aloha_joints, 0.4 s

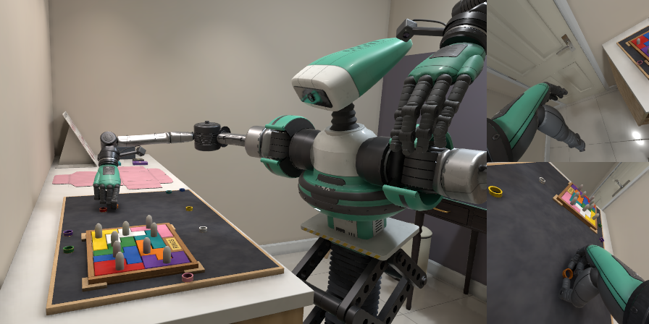R joints 111 73 -104 57 133 -84 -90, 519 -509 10, 0 0 -100, 35 94 0, 9, tips 17 29 107, 18 63 108, 6 43 74, -10 40 66, -21 39 60. L joints 108 81 -39 116 94 -109 33, 402 348 308, 0 0 -100, -100 0 0, 96, tips 15 12 123, 21 -106 124, 4 -106 125, -13 -107 122, -28 -104 102. Torso joints 156. Base. Camera 902 573 348, -63 -76 -16, -77 63 4
[1.884, 1.415, -0.679, 2.017, 1.635, -1.896, 0.576, 1.00, 0.015, 0.012, 0.123, 0.021, -0.106, 0.124, 0.004, -0.106, 0.125, -0.013, -0.107, 0.122, -0.028, -0.104, 0.102, 1.933, 1.276, -1.808, 0.999, 2.317, -1.460, -1.566, 0.09, 0.017, 0.029, 0.107, 0.018, 0.063, 0.108, 0.006, 0.043, 0.074, -0.010, 0.040, 0.066, -0.021, 0.039, 0.060, 0.156, 0.000, 0.000, 0.000]

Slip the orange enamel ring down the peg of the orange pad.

[1.884, 1.417, -0.679, 2.017, 1.636, -1.895, 0.575, 1.00, 0.015, 0.012, 0.123, 0.021, -0.106, 0.124, 0.004, -0.106, 0.125, -0.013, -0.107, 0.122, -0.028, -0.104, 0.102, 1.956, 1.288, -1.797, 1.044, 2.298, -1.460, -1.521, 0.04, 0.018, 0.033, 0.105, 0.019, 0.058, 0.107, 0.006, 0.043, 0.071, -0.010, 0.040, 0.063, -0.021, 0.039, 0.057, 0.156, 0.000, 0.000, 0.000]
